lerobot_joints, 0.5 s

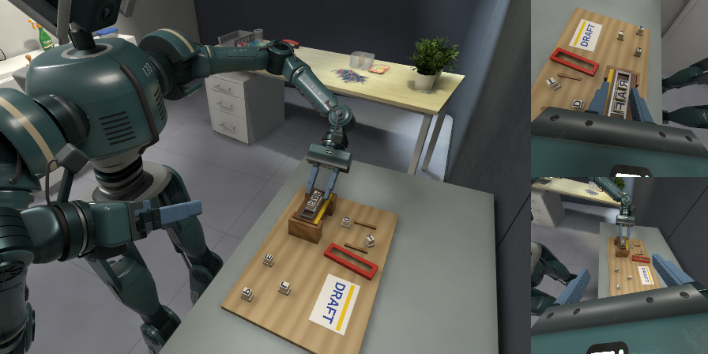R joints 29 38 13 120 -73 98 -51, 383 -205 343, 18 88 -44, 93 -1 37, 110. L joints 81 53 -101 84 -42 55 -82, 500 175 118, -1 -75 -66, -100 0 1, 37. Torso joints 487. Base. Camera 691 -448 675, -38 69 -61, 89 46 -4
{"right_j1.pos": 29.4, "right_j2.pos": 38.4, "right_j3.pos": 12.6, "right_j4.pos": 120.0, "right_j5.pos": -73.0, "right_j6.pos": 98.4, "right_j7.pos": -50.7, "right_grip.pos": 100, "left_j1.pos": 81.5, "left_j2.pos": 53.0, "left_j3.pos": -100.7, "left_j4.pos": 83.8, "left_j5.pos": -41.8, "left_j6.pos": 55.2, "left_j7.pos": -82.4, "left_grip.pos": 34, "t1.pos": 487.1, "forward.pos": 0.0, "left.pos": 0.0, "turn_left.pos": 0.0}

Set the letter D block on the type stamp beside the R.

{"right_j1.pos": 29.4, "right_j2.pos": 38.4, "right_j3.pos": 12.6, "right_j4.pos": 120.1, "right_j5.pos": -73.0, "right_j6.pos": 98.4, "right_j7.pos": -50.6, "right_grip.pos": 100, "left_j1.pos": 78.2, "left_j2.pos": 39.5, "left_j3.pos": -97.0, "left_j4.pos": 54.7, "left_j5.pos": -37.9, "left_j6.pos": 67.2, "left_j7.pos": -92.3, "left_grip.pos": 36, "t1.pos": 487.1, "forward.pos": -0.1, "left.pos": -0.1, "turn_left.pos": 0.0}
